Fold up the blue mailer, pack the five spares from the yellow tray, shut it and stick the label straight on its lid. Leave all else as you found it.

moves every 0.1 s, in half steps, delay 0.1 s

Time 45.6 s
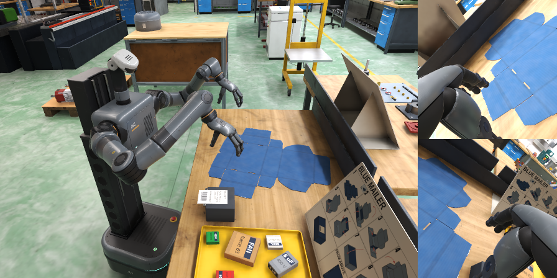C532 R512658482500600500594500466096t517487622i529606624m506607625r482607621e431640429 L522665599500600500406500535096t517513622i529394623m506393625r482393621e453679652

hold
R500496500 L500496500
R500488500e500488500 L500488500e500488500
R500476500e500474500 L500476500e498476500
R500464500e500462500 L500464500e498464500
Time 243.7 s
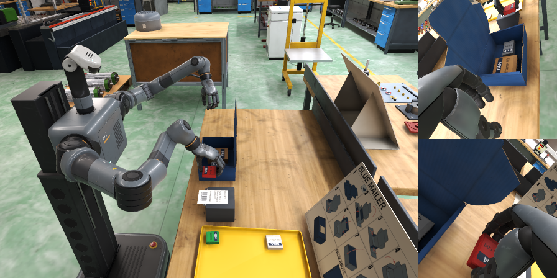C532 R495680481500600500600500495051t517512623i526579625m506579624r485579621e451628395 L492665593487599501446492584034t517478624i526428625m506428625r485427621e407649609

R521500604
R521504604
R521510600
R520524590502502498500
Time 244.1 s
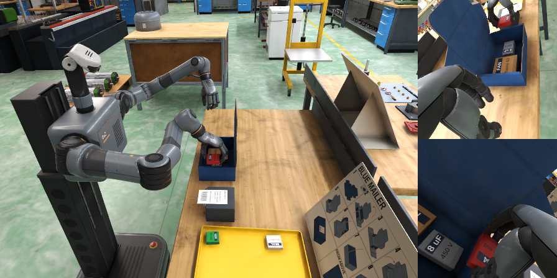C532 R500681504500600500600500495051t517512623i526579625m506579624r485579621e459630417 L492665593487599501446492584034t517478624i526428625m506428625r485427621e406649609

R512550557e508522561
R506570524e502528530
R504570504e499530510
R500556498
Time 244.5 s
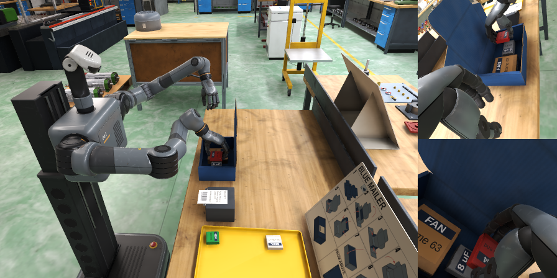C532 R502692515500600500600500494051t517512623i526579625m506579624r485579621e459635426 L492665593487599501446492584034t517478624i526428625m506428625r485427621e407649609

R498542498500500500500
R498528498
R500514498
hold
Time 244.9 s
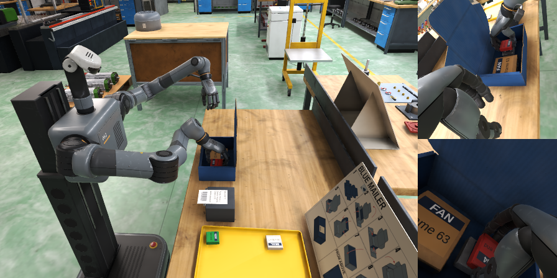C532 R502700514500600500600500494051t517512623i526579625m506579624r485579621e459639426 L492665593487599501446492584034t517478624i526428625m506428625r485427621e407649609

hold
hold
R500502500t501513499i500493499m500496499
R500504500t500504500i500498500m500499500r500499500
R500500500t500499500i500501500m500501500r500501500
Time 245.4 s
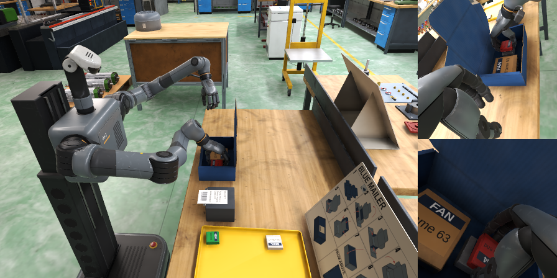C532 R502701514500600500600500494051t517511623i527579625m506579624r485579621e459639426 L492665593487599501446492584034t517478624i526428625m506428625r485427621e407649609

R498488500t500499500i500501500m500501500r500502500
R498468500t500499500i500502500m500502500r500502500
R498450500t500498500i500502500m500503500r500503500
R496430496t500495500i501506500m500506500r499507500e503464492
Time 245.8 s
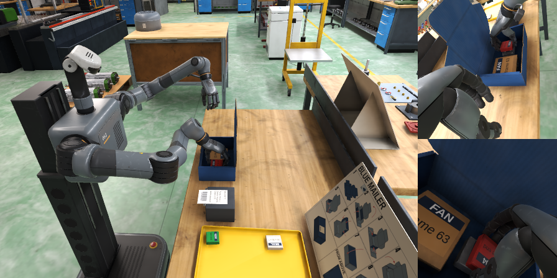C532 R502697514500600500600500494055t516509623i527581625m506581625r484581621e459637426 L492665593487599501446492584034t517478624i526428625m506428625r485427621e407649609

R493420485t500495500i501507500m500507500r499508500e501458482
R487436453e497466452
R483460421e489478421
R481480400500498500500e479488400
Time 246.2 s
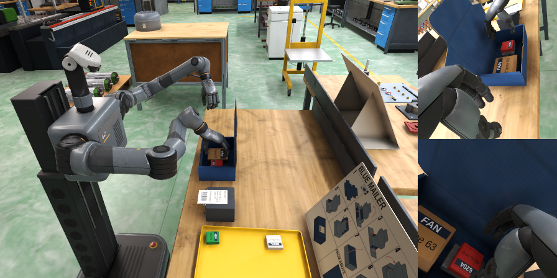C532 R500683508501600500600499494067t516505624i527588625m506588625r484589621e458630415 L492665593487599501446492584034t517478624i526428625m506428625r485427621e407649609

R481490394
R479498394
R479496394
R485496395498498502500e444488404
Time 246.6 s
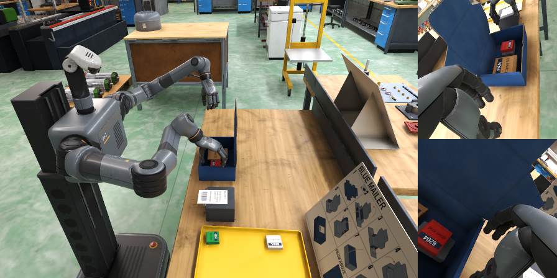C532 R496681486501600501600499495067t516504624i527588625m506589625r484589621e450629393 L492665593487599501446492584034t517478624i526428625m506428625r485427621e407649609

R497498394e438480412
R515498397
R535498402
R554498411500498502500
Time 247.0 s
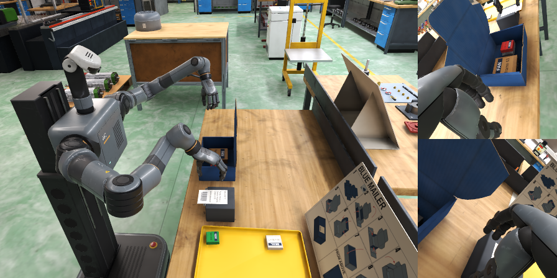C532 R497680463500600500600500496068t516504624i527588625m506589625r484589621e437626377 L492665593487599501446492584034t517478624i526428625m506428625r485427621e407649609

R568498418
R573498423
R573498425500498498500
R575498425e490492493
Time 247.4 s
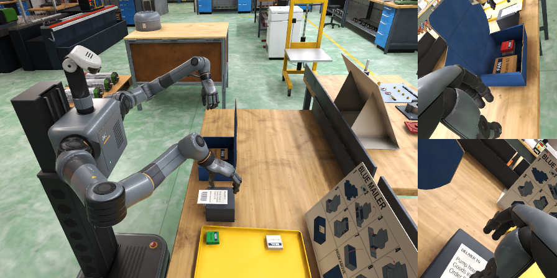C532 R512680446499600500600501497068t516504624i527588625m506589625r484589621e432625372 L492665593487599501446492584034t517478624i526428625m506428625r485427621e407649609

R575498425
R575498425
R573500425500498500500
R573498425
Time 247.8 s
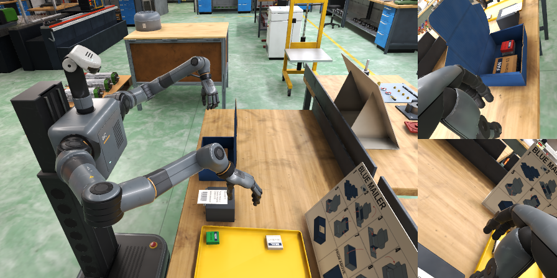C532 R528679430500600500600500498068t516504624i527588625m506589625r484589621e432625373 L492665593487599501446492584034t517478624i526428625m506428625r485427621e407649609

R573498425
R573500425
R571508429
R554534447e523514522
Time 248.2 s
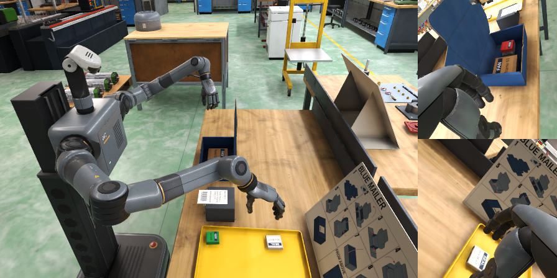C532 R544679414499600501600501499068t516504624i527588625m506589625r484589621e437627377 L492665593487599501446492584034t517478624i526428625m506428625r485427621e407649609

R532562468498498498500
R513566487
R502552496
R500524500
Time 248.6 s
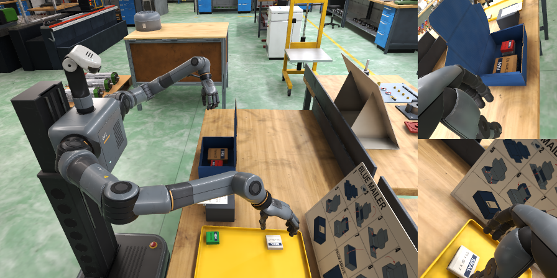C532 R550691408500600500600500500068t516504624i527588625m506589625r484589621e440632380 L492665593487599501446492584034t517478624i526428625m506428625r485427621e407649609

R498508500
hold
hold
R500516500
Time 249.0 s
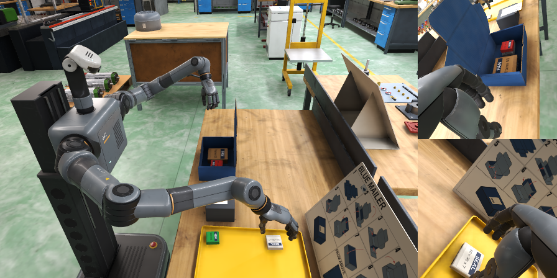C532 R550693408500600500600500500068t516504624i527588625m506589625r484589621e440633380 L492665593487599501446492584034t517478624i526428625m506428625r485427621e407649609

R500534500
R500546498
R500548498
R500544498
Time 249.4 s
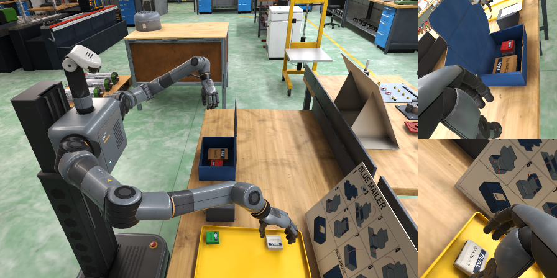C532 R550700408500600500600500500068t516504624i527588625m506589625r484589621e440637381 L492665593487599501446492584034t517478624i526428625m506428625r485427621e407649609

R500540498
R500524500500500500500
hold
hold
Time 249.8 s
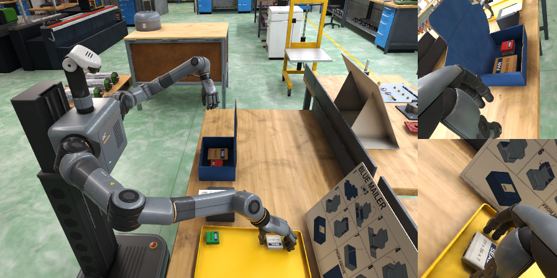C532 R550707407500600500600500500068t516504624i527588625m506589625r484589621e441639381 L492665593487599501446492584034t517478624i526428625m506428625r485427621e407649609

hold
Rt501507500i499494500m500494500r500495500
Rt501512500i499489500m500489500r501489500
Rt500513500i499488500m500488500r501488500
Rt500511500i499488500m500488500r501488500
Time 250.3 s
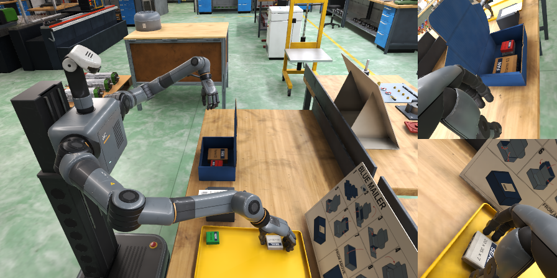C532 R550707407500600500600500500052t517512624i527581625m506581625r484582621e441639381 L492665593487599501446492584034t517478624i526428625m506428625r485427621e407649609

Rt500501500i500499500m500501500r500495500
Rt501508499i500498499m500500499
Rt502515498i500495499m500499499
Rt501515498i499493499m500496499
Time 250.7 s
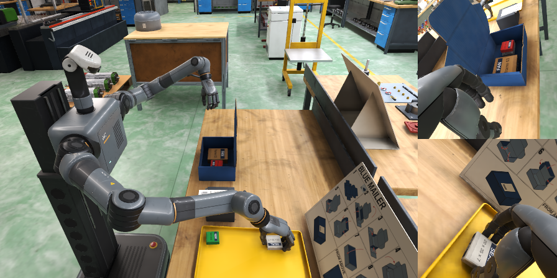C532 R550707407500600500600500500048t517514624i526579625m506580625r485575621e441639381 L492665593487599501446492584034t517478624i526428625m506428625r485427621e407649609

Rt501515498i499489499m500493499r500499500
Rt501515498r500497500
R500488500
R500468500e500478496
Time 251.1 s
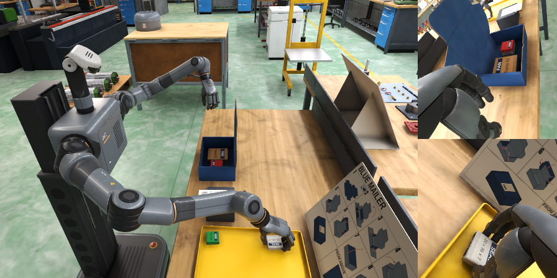C532 R550707407500600500600500500047t516515623i526578625m506579625r485573621e441639381 L492665593487599501446492584034t517478624i526428625m506428625r485427621e407649609

R500444500
R498420500
R496406504
R493402510
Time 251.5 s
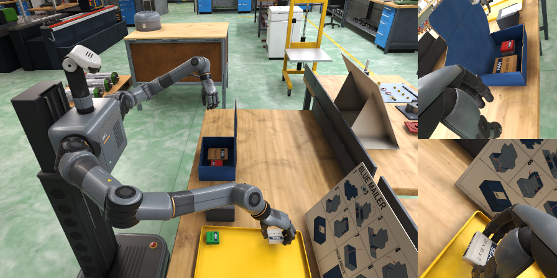C532 R550693407501600500600499500047t516515623i526578625m506579625r485572621e439632379 L492665593487599501446492584034t517478624i526428625m506428625r485427621e407649609

R476418524
R453446549e475468478
R433474566500502500500e475474478
R427492573
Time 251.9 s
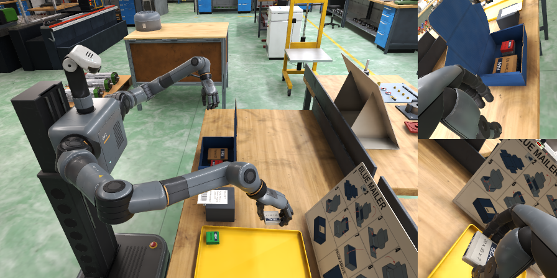C532 R543679415501600500600499500047t516515623i526578625m506579625r485572621e435625375 L492665593487599501446492584034t517478624i526428625m506428625r485427621e407649609

R425500577
R425504577500502502500
R423504577
R423504577t503516498
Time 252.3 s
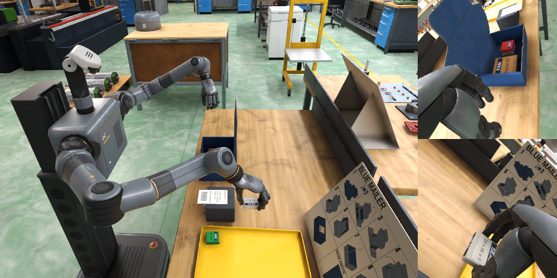C532 R527678431501600499600499498047t516515623i526578625m506579625r485572621e431624372 L492665593487599501446492584034t517478624i526428625m506428625r485427621e407649609

R425504577
R425504577502502502500e509498509
R425504579e515496513
R425504579
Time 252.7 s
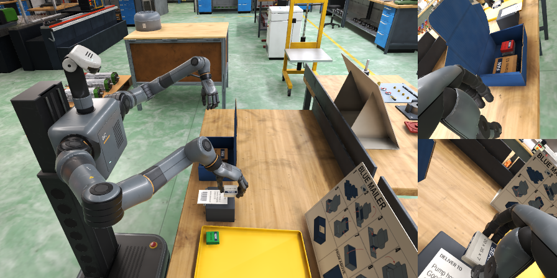C532 R510679447500600500600500497047t518515624i526578625m506579625r485572621e432624373 L492665593487599501446492584034t517478624i526428625m506428625r485427621e407649609

R432502582500500500500
R442502590500502500500
R459502599
R479502605e565508579
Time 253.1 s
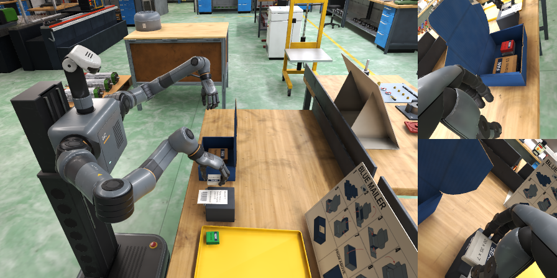C532 R496680466501600500600499496047t518515624i526578625m506579625r485572621e442627382 L492665593487599501446492584034t517478624i526428625m506428625r485427621e407649609

R497502608e564504590
R509502609e560506594
R517500607e549504600
R519500606502502500500
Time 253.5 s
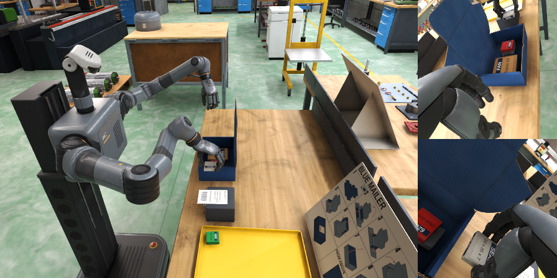C532 R496680489500600499600500496047t518515624i526578625m506579625r485572621e454628402 L492665593487599501446492584034t517478624i526428625m506428625r485427621e406649609

R517500605
R517498607
R517500607e517498605
R517500607t501516498
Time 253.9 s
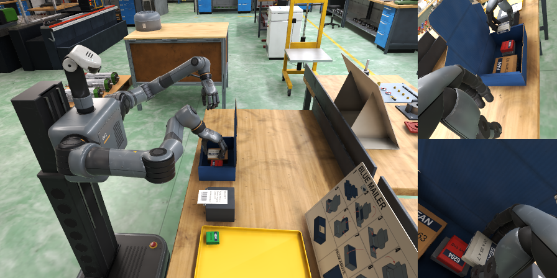C532 R499680512499600500600501495047t518515624i526578625m506579625r485572621e460629425 L492665593487599501446492584034t517478624i526428625m506428625r485427621e407649609

R517504603
R518516597
R515536575
R507564541500502498500e489528549
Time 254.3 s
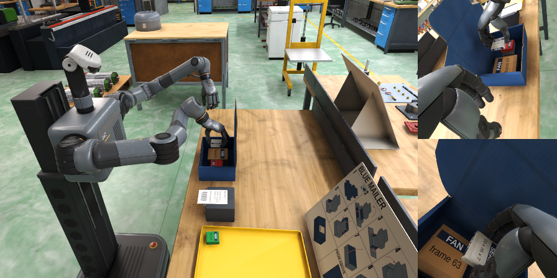C532 R503683533499600500600501495047t517515624i526578625m506579625r485572621e458631446 L492665593487599501446492584034t517478624i526428625m506428625r485427621e407649609

R503574512e493528520
R504566500502500498500
R502550498
R500538498
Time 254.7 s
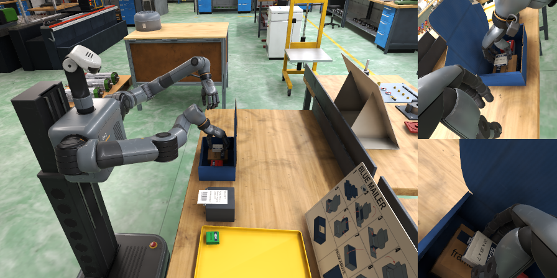C532 R504697537500600500600500494047t517515624i526578625m506579625r485572621e457637449 L492665593487599501446492584034t517478624i526428625m506428625r485427621e407649609

R500522498
R500508500
hold
hold
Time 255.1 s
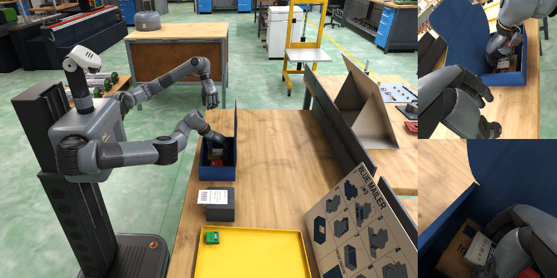C532 R504701537500600500600500494047t517515624i526578625m506579625r485572621e457639449 L492665593487599501446492584034t517478624i526428625m506428625r485427621e407649609

R500494500t500508499i500495499m500497499
R500486500t501500500i500499500m500499500
R498468500t500499500i500501500m500501500r500501500
R496448498t500499500i500502500m500502500r500502500
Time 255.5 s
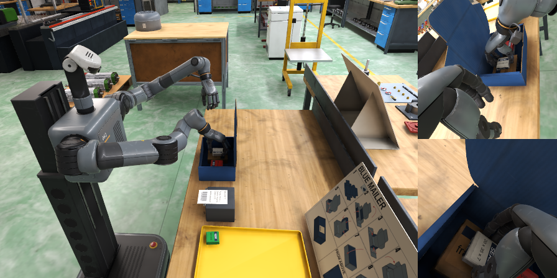C532 R503698537500600500600500494050t517513624i526579625m506579625r485572621e457637449 L492665593487599501446492584034t517478624i526428625m506428625r485427621e407649609

R497426490t500499500i500503500m500503500r500503500e507464484
R493418478t500498500i500503500m500503500r500504500e510458473
R490438443t500493500i501507500m500507500r499512500e514468439
R484470411t500494500i501505500m500505500r499512500e514482407
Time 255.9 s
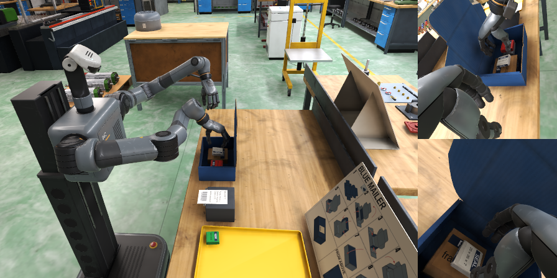C532 R502683531501600500600499494057t517510624i527583625m506584625r485578621e459630442 L492665593487599501446492584034t517478624i526428625m506428625r485427621e407649609

R485488393500498502500
R483496389
R483498391
R481500391498498500500e481496391
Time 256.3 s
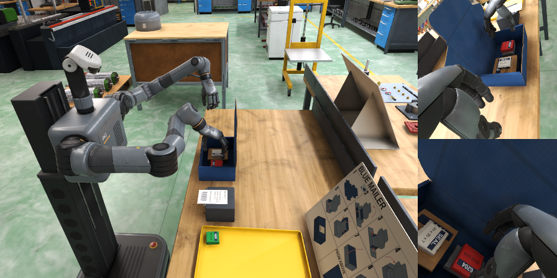C532 R499681508500600501600500495064t517506624i527586625m506587625r484587621e459630418 L492665593487599501446492584034t517478624i526428625m506428625r485427621e407649609

R483498391e471488396
R483500389e463494393
R483500389500498502500e453496395
R483498391e443490400 Le500500500
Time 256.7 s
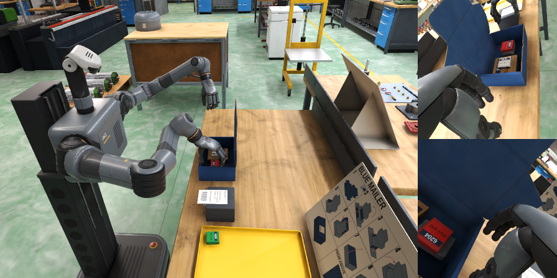C532 R495680485501600501600499497064t517506624i527586625m506587625r484587621e451628395 L492665593487599501446492584034t517478624i526428625m506428625r485427621e406648609

R485498391e434484403
R489500389498498502500
R495494389
R499500390498498502500
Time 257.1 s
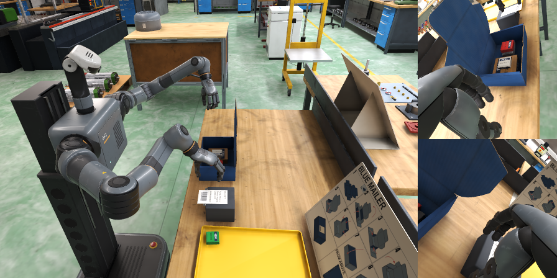C532 R493680461500600500600500498064t517506624i527586625m506587625r484587621e435625375 L492665593487599501446492584034t517478624i526428625m506428625r485427621e407649609

R503498390500496500500
R507498390500496500500
R509498390500496500500e410466460
R509498390500496500500
